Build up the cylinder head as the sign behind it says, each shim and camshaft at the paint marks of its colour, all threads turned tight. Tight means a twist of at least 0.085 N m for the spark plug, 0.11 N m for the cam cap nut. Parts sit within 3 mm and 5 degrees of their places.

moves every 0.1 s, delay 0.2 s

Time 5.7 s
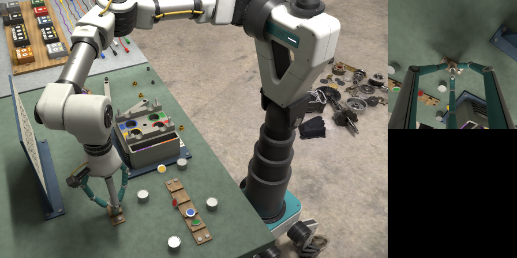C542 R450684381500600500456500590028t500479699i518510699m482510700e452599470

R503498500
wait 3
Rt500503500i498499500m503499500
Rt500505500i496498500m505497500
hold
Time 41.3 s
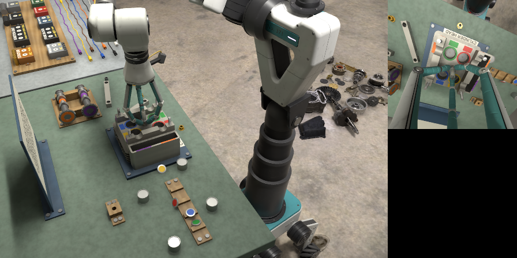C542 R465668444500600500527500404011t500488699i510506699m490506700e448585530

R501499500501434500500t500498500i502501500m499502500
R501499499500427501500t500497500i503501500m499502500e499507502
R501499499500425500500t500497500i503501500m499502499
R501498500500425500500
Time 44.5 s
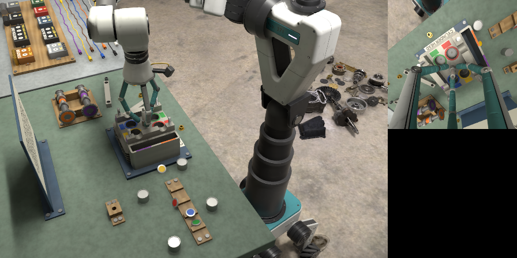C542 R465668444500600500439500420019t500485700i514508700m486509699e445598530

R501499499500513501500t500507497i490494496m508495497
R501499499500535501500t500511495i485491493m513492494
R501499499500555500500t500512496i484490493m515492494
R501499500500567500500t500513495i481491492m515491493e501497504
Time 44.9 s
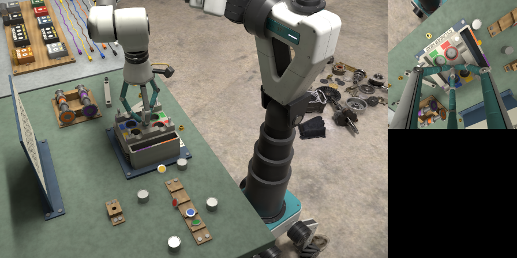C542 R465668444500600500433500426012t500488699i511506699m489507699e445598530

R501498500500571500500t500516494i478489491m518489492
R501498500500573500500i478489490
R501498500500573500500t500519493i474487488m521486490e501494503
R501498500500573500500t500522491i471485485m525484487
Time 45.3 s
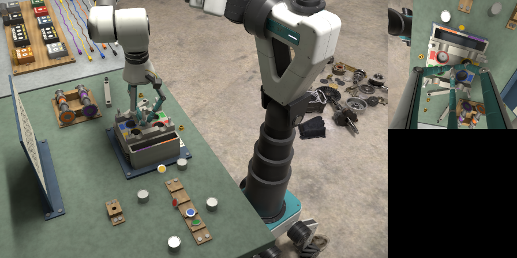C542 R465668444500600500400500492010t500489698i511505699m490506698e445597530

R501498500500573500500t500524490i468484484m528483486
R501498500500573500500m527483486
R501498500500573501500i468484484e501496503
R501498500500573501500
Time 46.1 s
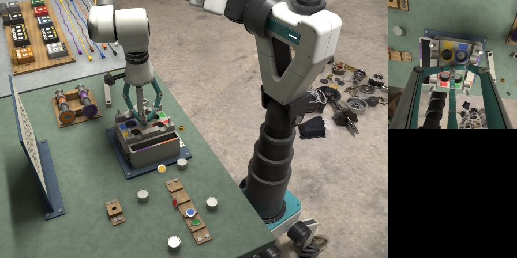C542 R465668444500600500506500600010t500489698i510505699m490506698e446594530

R502498500500573500500e501496503
R502498500500573500500
R502498500500569500500e502493501
R502498500500562500500
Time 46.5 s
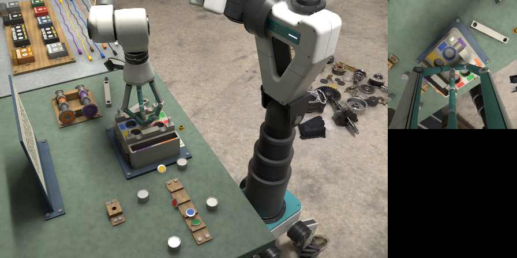C542 R465668444500600500579500561010t500489698i510505699m490506698e446592530

R502498500500552500500
R502498500500541500500t500516494i477489490m519487491
R502498500500533500500i478489490
R502498500500528500500
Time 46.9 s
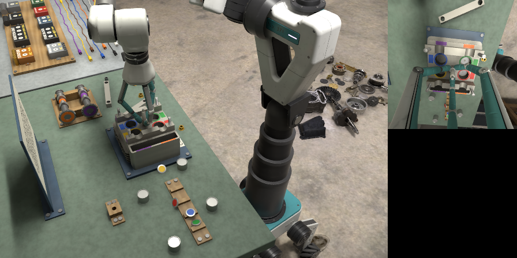C542 R465668444500600500600500496010t500489698i510505699m490506698e447590530

R502498500500526500500i477489490
R502498500500524500500
R502498500500521500500
R502498500500518500500t500518493i475489489m521486490e501498504
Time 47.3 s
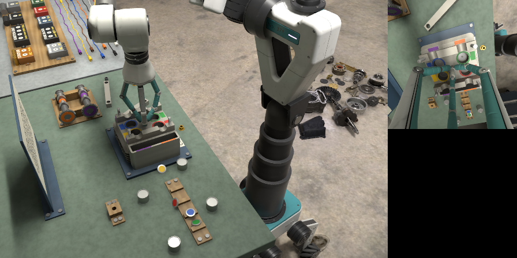C542 R465668444500600500593500463010t500489698i510505699m490506698e447590530

R502498500500515500500t500521492i471487487m524483488
R502498500500512500500t500523490i468486484m526481485
R502498500500510500500t500524490i466486483m527479485
R502498500500510500500
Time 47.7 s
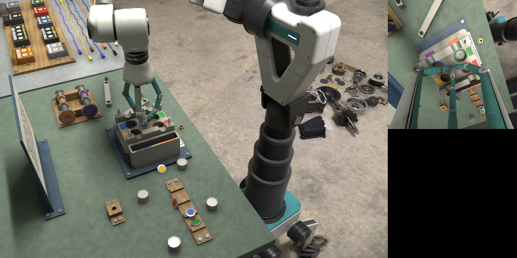C542 R465668444500600500583500444010t500489698i511504699m491507698e447589530

R502498500500510500500i465486483m527478484
R502498500500510500500
R502498500500510500500
R502498500500510500500
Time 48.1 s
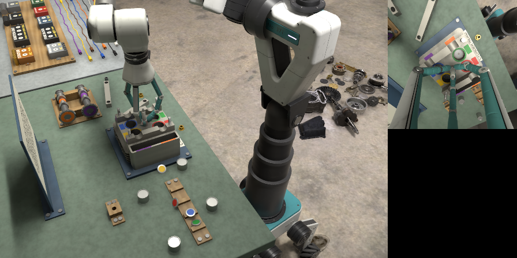C542 R465668444500600500576500435010t500490698i511504699m491507698e447589530

R503498500500510500500i464487483m526477485
R503498500500510500500
R503498500500510500500i463489482
R503498500500510500500i464489483m525476485
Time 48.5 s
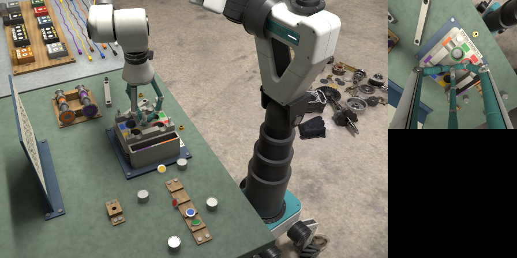C542 R465668444500600500568500427010t500489698i511504699m492507698e447589530

R503498500500510500500
R503498500500510500500
R502498500500508500500t501524490i463490482m524475484
hold
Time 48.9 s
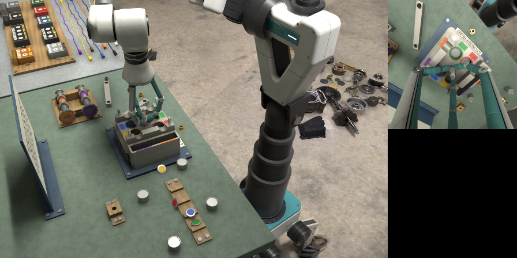C542 R465668444500600500560500420010t500489698i511504699m491507698e447589530

hold
Rt501524490i462490482m524473484
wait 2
Rt500513495i480494492m513487493
Rt500501500i500500501m501500500
Rt500499500i501501500m499500500
Rt500498500i501501500m498500500
Rt500498499i501501499m498500499
Rt500498500i502502500m498500500
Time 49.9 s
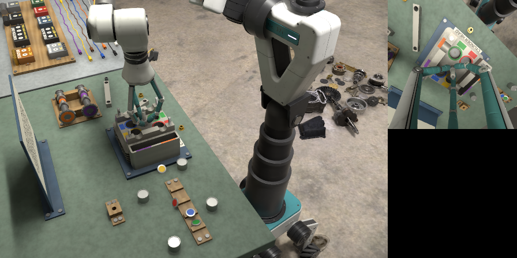C542 R465668444500600500555500417012t500488699i513504700m491509698e447589530

hold
Rt500499500i501501500
Rt500499500i501502500m499500500
Rt500498500m498500500
Rt500498501i501502500m497500501
Rt500498501
Ri500501500
Rm499500500
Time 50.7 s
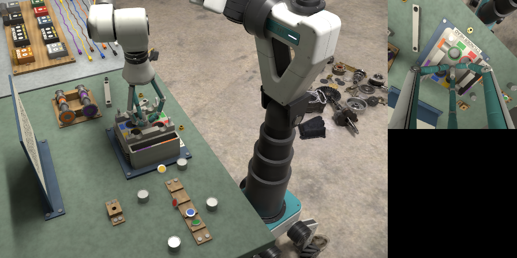C542 R465668444500600500555500416022t500483699i516508699m485509699e447589530

hold
R502499500500497500500e501499502
R502499500500494500500e501499502
R502499500500492501500
R502499499500488501500
R501499499500470500500
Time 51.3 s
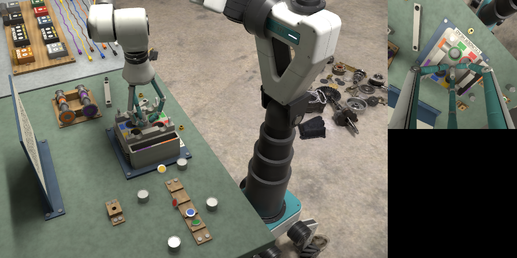C542 R465668444500600500558500419023t500482699i516509699m484509699e447588530

R501499500500450500500
R501499500500435500500e500505503
R502499500500429501500
R502498499500427501500
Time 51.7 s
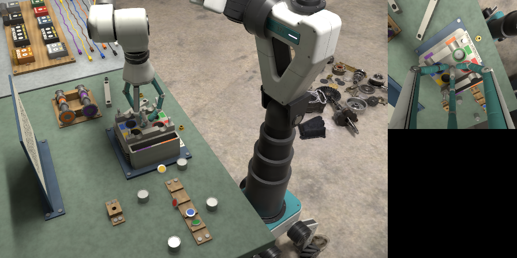C542 R465668444500600500579500439023t500482699i516509699m484509699e447589530

R502498499500430501500
R501499500500450500500
R501499500500473500500
hold
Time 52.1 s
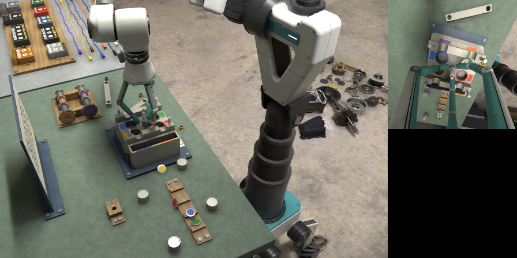C542 R465668444500600500597500526023t500482699i516509699m484509699e447591530

hold
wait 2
Rt500504500i496498500m504498500
hold
Rt500505500m504498500
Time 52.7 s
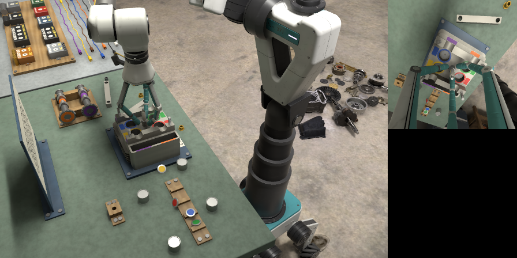C542 R465668444500600500592500540023t500482699i516509699m484509699e446592530

Rt500504499i495498499m505497499
Rt500517494i479488491m521487491
Rt500530486i464479480m536479480
R502499500500503500500t500532485i461477477m539477477
R502498500500509500500t500528487i465479480m536479479
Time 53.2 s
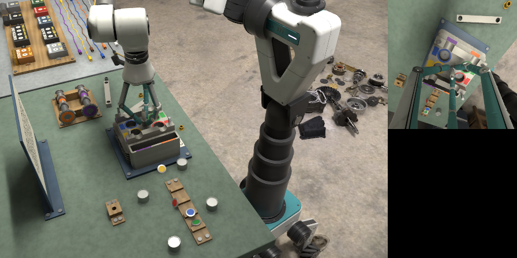C542 R465668444500600500592500540012t500488699i510506699m489506699e446592530

R502498500500514500500t500527488i467479481m535480480
R502498500500514500500t500526489m534480481
R502498500501513500500i466481481e501496501
R502498500501511500500
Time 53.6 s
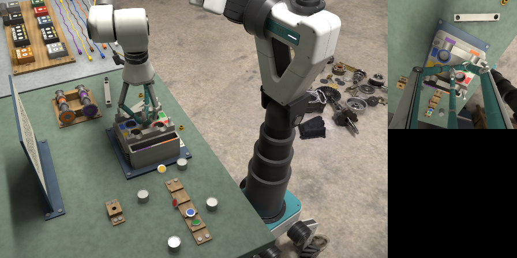C542 R465668444500600499595500532009t500489698i510505698m491506698e446592530

R501498500500510501500
R501498500500509501500i464483481m531477482
R501498501500509500500t500523490i467486484m527479484
R501498501500509500500t500519493i472489488m521481488
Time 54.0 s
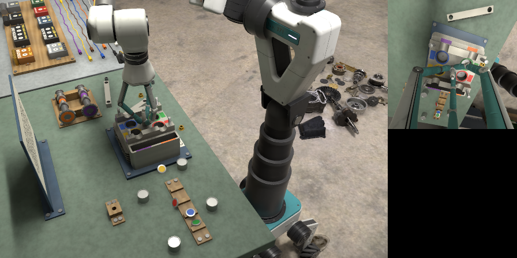C542 R465668444500600500598500519009t500489698i511504698m492508698e446591530

R501498501500510500500t500521491i469488485m524479486
R502498501500510500500t500524489i465486482m527476483
R502498501500510500500t500525489i463486481m528475482
R502498501500509500500i462487481m527474482
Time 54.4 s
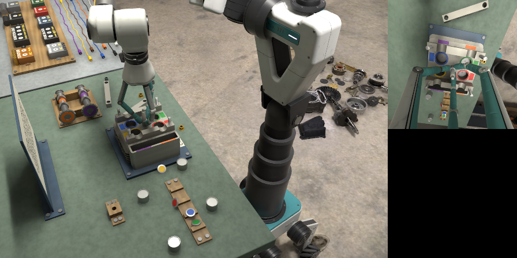C542 R465668443500600500600500508010t500489698i512504699m492508698e447590530

R502498501500509500500t500527488i459486479m529472481
R502498501500509500500t500528488i458487479
R502498501500510500500m528471481
R502498501501510500500i458489479m526470481
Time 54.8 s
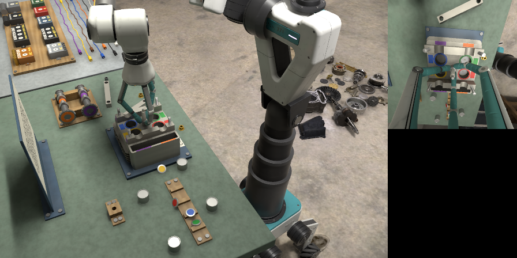C542 R465668443500600500600500499010t500489698i512502698m494508698e447590530

R502498501501508501500t501527489i458491480m525469482
Rt501526489i458492480m523469482
R502498502500503500500
Rt501525489i458494480m521468483
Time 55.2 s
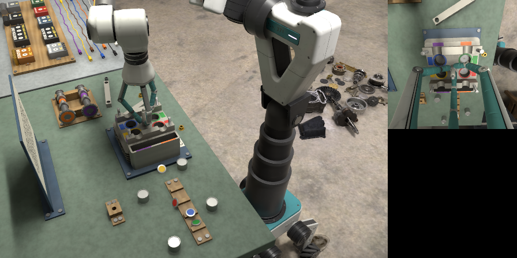C542 R465668443500600500599500487010t500489698i513501698m495509698e447590530

hold
Rt501525489i457495480m520466483
Rt501519492i469490486m520478487
Rt500507498i488499497m506491497
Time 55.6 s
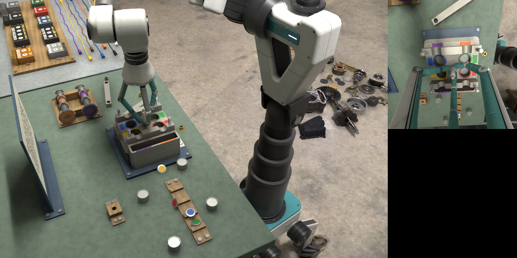C542 R465668443500600500599500485010t500489698i513501698m495509698e447590530

Rt500499500i500501500m499500500
Rt500499500i501501500m498500500
Rt500499500i501501500m498500500
Rt500499500i502502500m499500500
Rt500499499m499500499
hold
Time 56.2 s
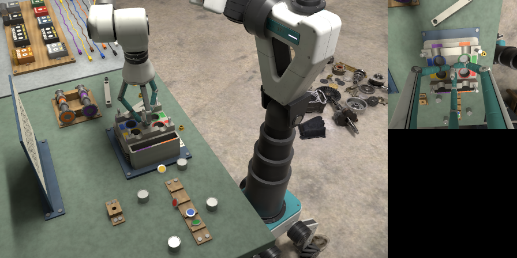C542 R465668444500600500599500485016t500486698i514502699m492511699e447590530

hold
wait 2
R501484499t500493501i505505500m492502501
R502469499t500488501i508509500m487503501
R507453494500499501500t500489501m487503501e504479498
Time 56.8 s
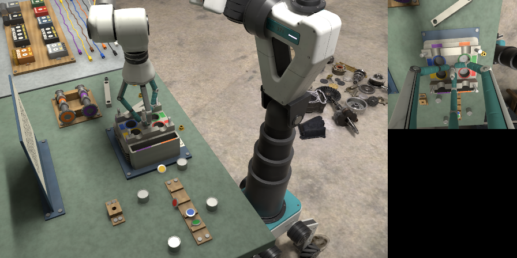C542 R465668444500600500599500485018t500485698i516504699m491511698e447590530

R515447488500498501500t500494501i504505501e504475489
R529457477500496500500e502476474
R541474467500493500500i501502501e500481460
R547497461500492500500i500501500e499488450
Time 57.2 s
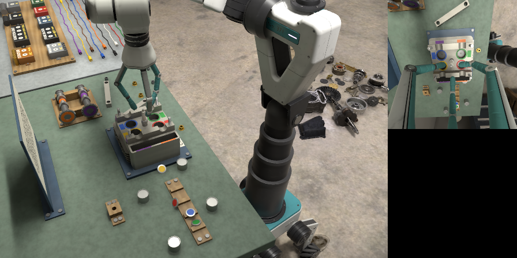C542 R467656442500600500599500486041t500473699i524512699m477514699e448584528

R548515460500491500500
R544532464500491500500
R538543469500491499500
R529553477500491499500
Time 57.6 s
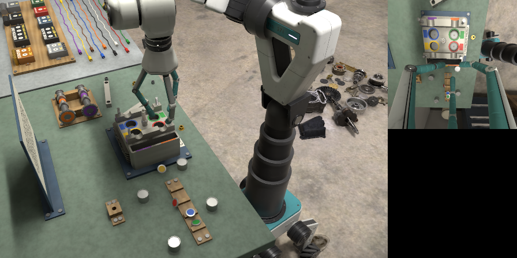C542 R482653429499600500600501496042t500472699i524514700m477515699e447579512

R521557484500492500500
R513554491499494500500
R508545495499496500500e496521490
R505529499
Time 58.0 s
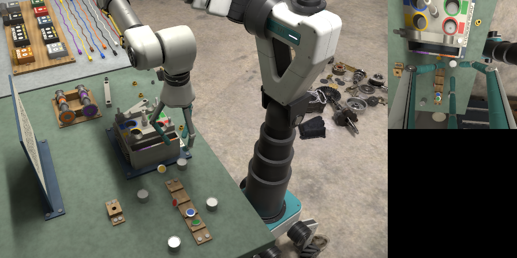C542 R492671421500600501600500506042t500472699i524514700m477515699e447585497

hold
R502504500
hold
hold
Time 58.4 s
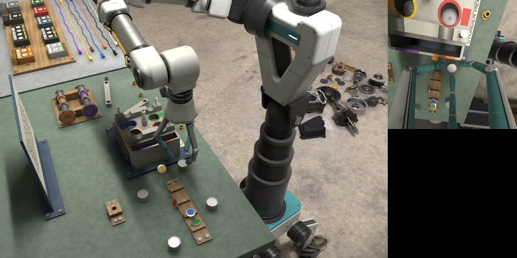C542 R493681420500600500600500508042t500472699i524514700m477515699e446590493

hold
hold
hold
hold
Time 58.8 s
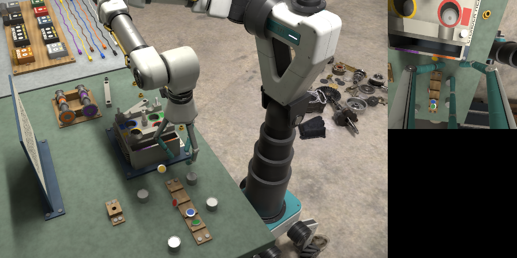C542 R493681420500600500600500508042t500472699i524514700m477515699e446591493

R503488496
R507478489
R514475476
R521481464
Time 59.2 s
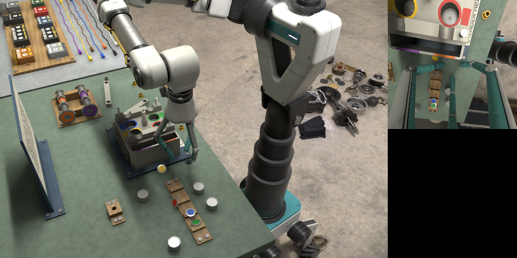C542 R493679420500600500600500508042t500472699i524514700m477515699e446590493

R525493456
R525504455
R519516466
R512522479
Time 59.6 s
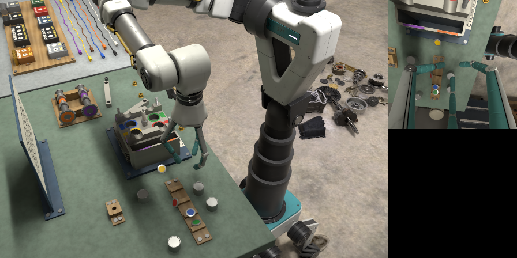C542 R499674408500600500600500508042t500472699i524514700m477515699e449587482

R506519491
hold
hold
hold
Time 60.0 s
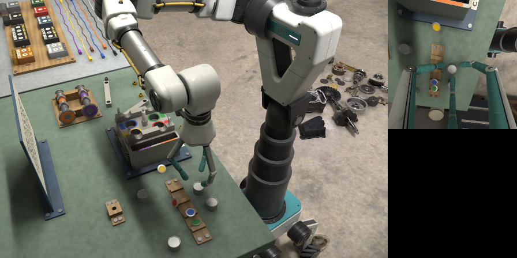C542 R503680400500600500600500508042t500472699i524514700m477515699e453591472

hold
R502500497500495500500
R503501495500490500500
R504502494500487500500
R505503494500487500500
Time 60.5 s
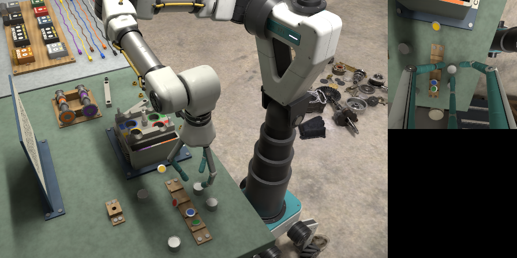C542 R503681400500600500600500509042t500472699i524514700m477515699e452591471

R504507495500490500500
R503510497
R501513499
R501513500
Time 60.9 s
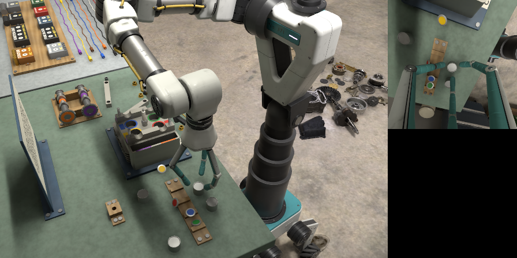C542 R504682398500600500597500524042t500472699i524514700m477515699e453593469

R501509500
hold
hold
R502500500
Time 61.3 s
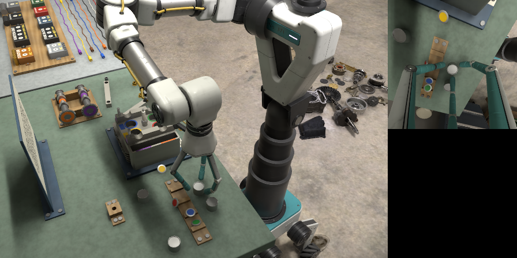C542 R504686398500600500597500525042t500472699i524514700m477515699e453596469

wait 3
Rt500502500i497499500m501498500
Rt500505500i495497500m503497500
hold
Rt500504500i496497500m503498501
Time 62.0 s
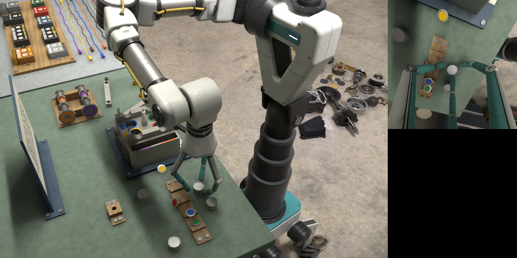C542 R504687398500600500597500525042t500473699i524514700m477514699e453596469

Rt500504500i495497500m503498501
Rt500504500m504498500
Rt500504500i495498500m505497500
Rt500501500i499499500m501499500
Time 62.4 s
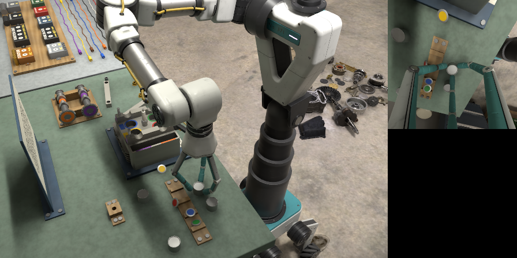C542 R504687398500600500597500525030t500479699i518510700m480511700e453596469

Rt500505498i492495497m507496497
Rt500510496i486491494m514492494
R501497500t500514495i482489492m518490493
R499486503e499489506
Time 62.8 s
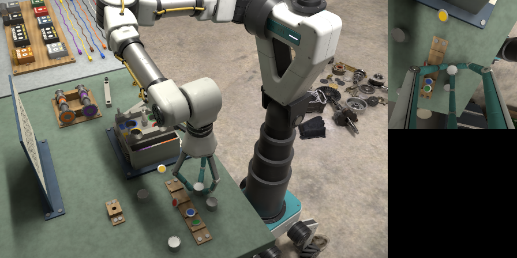C542 R504687398500600500597500525027t500480699i516509700m482510700e453596469

R496473507500499500500e497482513
R490461517500494500500e492478525
R484455528500488500500
R478452537500483500500
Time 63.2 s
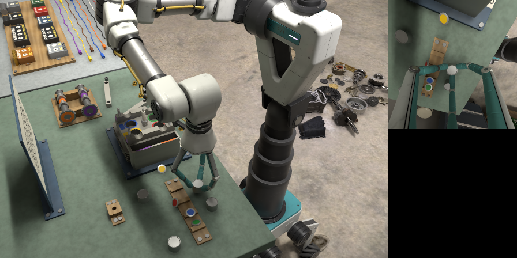C542 R503683399500600500597500526024t500481698i515509699m483510699e453593470

R475453541500481500500
R474456544501480500500
R473458545501480501500
R473458545501480501500
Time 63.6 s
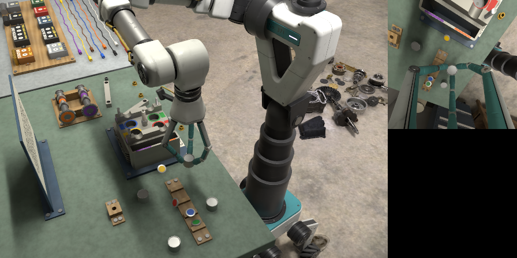C542 R496668410500600499591500541024t500481698i515509699m483510699e449586485

R473459545501480500500
R472464547501480500500
R471474548501480500500e500502563
R474498543500480501500
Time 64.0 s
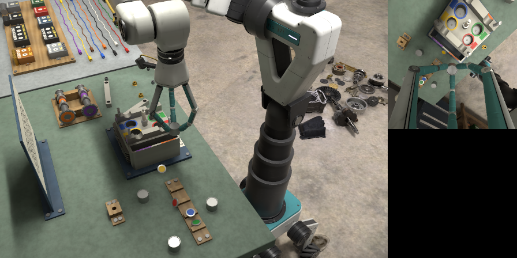C542 R487654426500600499579500562024t500481698i515509699m483510699e447582505

R480522534500481501500
R488537521501486500500
R494539510
R499527503
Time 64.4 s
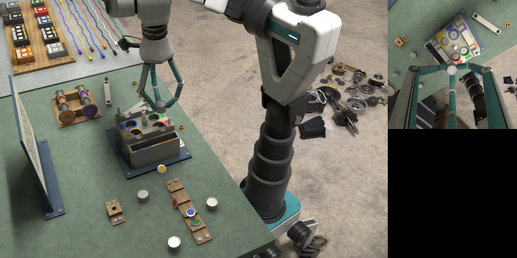C542 R477651441500600499562501578024t500481698i515509699m483510699e447585524

hold
hold
hold
hold
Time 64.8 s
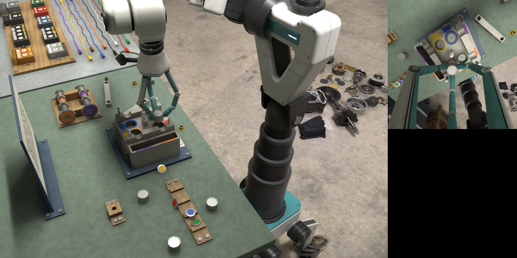C542 R475662443500600500557500582024t500481698i515509699m483510699e446591526

R501501499
R501504499
R501509500
R501513500i484488493m517490494
R501513500
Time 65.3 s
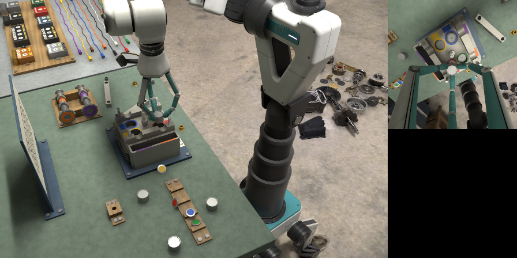C542 R475662443500600500557500582024t500481698i515509699m483510699e446592526

R501511500
R502507500
R502503500
hold
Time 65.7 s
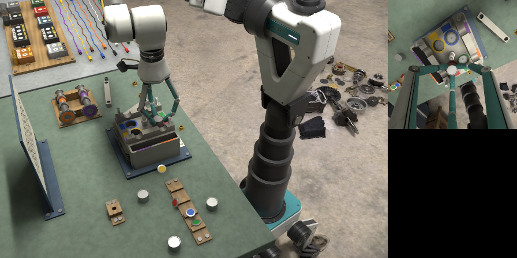C542 R475667443500600500557500582024t500481698i515508699m483510699e445594526

hold
hold
R501502499
R501505500
R501505500
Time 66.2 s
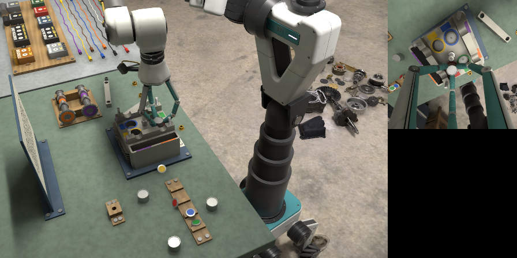C542 R475668443500600500557500582024t500481698i515508699m483510699e445594526

hold
hold
hold
Rt500509498i487492496m512492496
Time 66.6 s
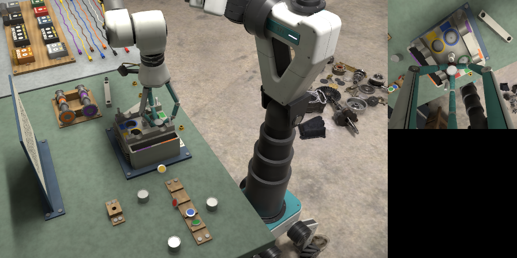C542 R475670443500600500557500582024t500481698i515508699m483510699e445595526

Rt500503499i496497499m504497499
Rt500499500i501500500m500501500
Rt500499500i501500500m499501500
Rt500498500i502501500m499501500
hold
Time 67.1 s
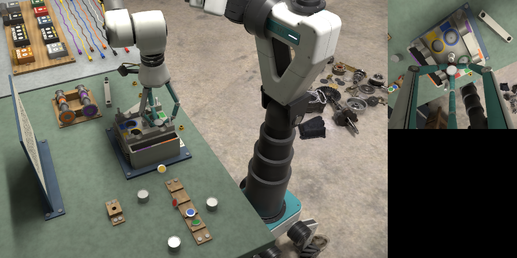C542 R475670443500600500557500582026t500480699i516509699m482510699e445595526

R502497499
R502484499i502501500m499500500
R502469498m499501500e503484503
R501452493i502501500
